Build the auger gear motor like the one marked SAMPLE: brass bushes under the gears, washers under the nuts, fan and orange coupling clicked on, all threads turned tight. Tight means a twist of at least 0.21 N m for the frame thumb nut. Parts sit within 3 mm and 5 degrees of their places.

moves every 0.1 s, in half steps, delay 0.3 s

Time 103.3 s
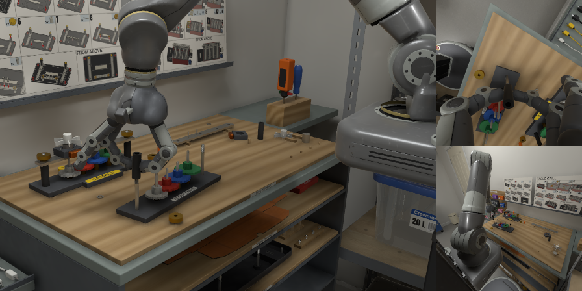C519 R462599489493600503403493525013t500479658i530608669m500515659r470615665e539470517

R502548501
R500548500
R500540500
R502532501m500497500
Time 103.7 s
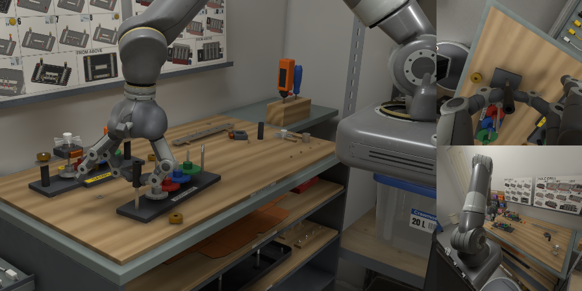C519 R462609489494600503403493525013t500479658i530608669m500515659r470615665e534474516

R502522501
R500512500
R500504500
R500500500
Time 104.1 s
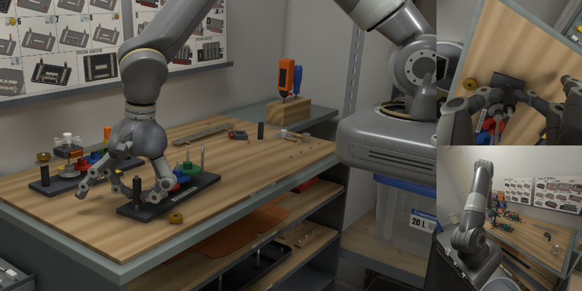C519 R462616489494600503403493525013t500479658i530608669m500515660r470615665e531477516

hold
hold
R500504500
R500510500
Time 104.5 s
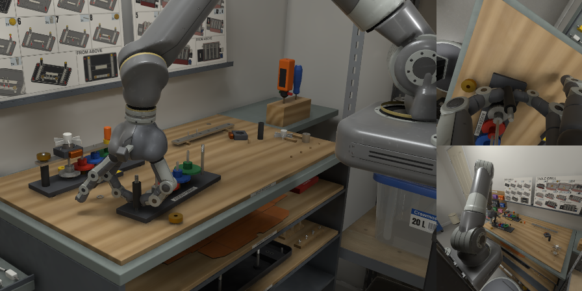C519 R462617489494600503403493525013t500479659i530608669m500516660r470615665e530478516

R500512500
R500508500
R500504500
hold
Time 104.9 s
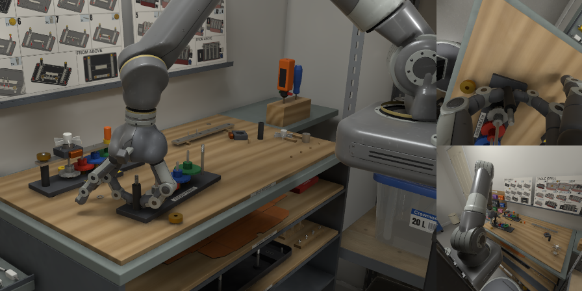C519 R462618489493600503403493525013t500479659i530608669m500516660r470615665e530479516

hold
Rt500501499m500498499
Rt500500501m500500501
Rt500498500m500502500
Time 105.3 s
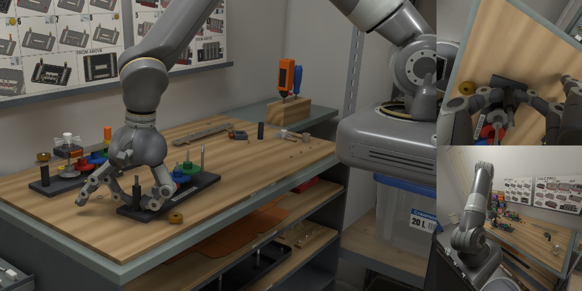C519 R461619489493600503403493525013t500479658i530608669m500515660r470615665e529479515

Rt500497500m500503500
Rt500496500m500504500
Rt500495500i500505497m500506500r500503498
Rt500497499i500511493r500506495
Rt500499499i500512492r500507494
Ri500510492r500507494
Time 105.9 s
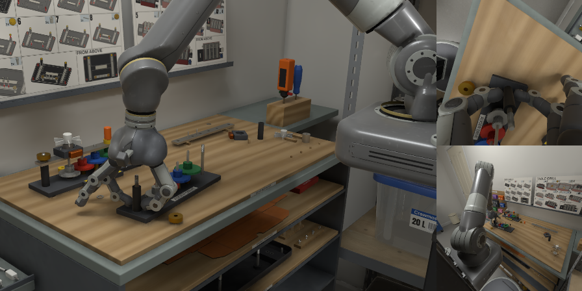C519 R461619489493600503403493525021t500475659i530609669m500520660r470615665e529480515

Ri500506494
R502492501i500504496
R502480501i500503497r500501499
R500464500
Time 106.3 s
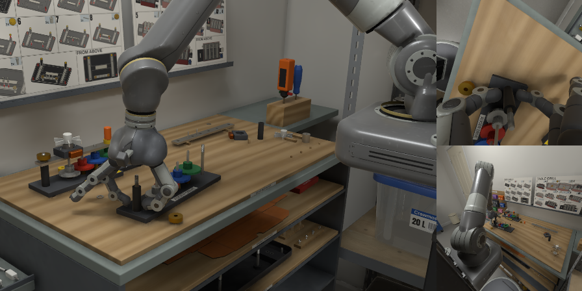C519 R461619489493600503403493525026t500474658i530621660m500523660r470623659e529480515

R498448499
R501440498i500501500
R500438500
R508442516e534472517
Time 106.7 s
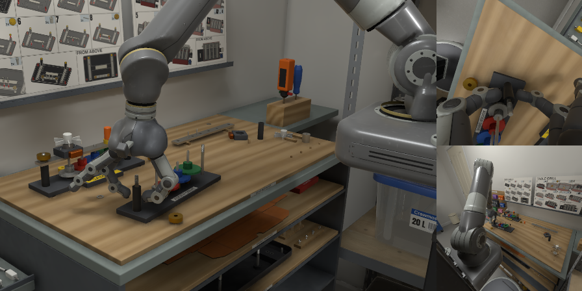C519 R462612489493600503403493525026t500474658i530624657m500523660r470624657e533476516

R524446545
R540458575498502499500
R551472595
R555486606498502499500
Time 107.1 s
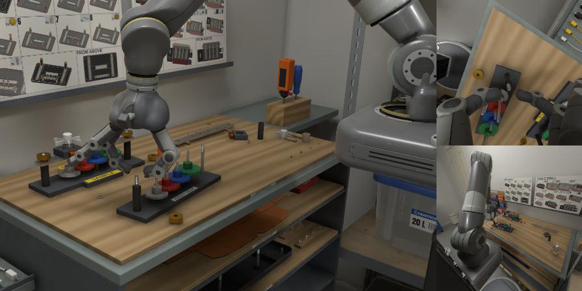C519 R463600491493600503403492525026t500474658i530625657m500523660r470624657e539471517

R558494609501504498500
R558500609501504498500
R558504609
R558506609500502500500
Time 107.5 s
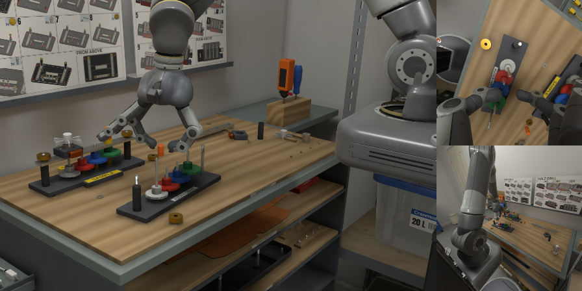C519 R474595513493600502404492526026t500474658i530625657m500523660r470624657e552462525

R559506607
R559508607501502498500e537496537
R556510608501504498500
R556512608
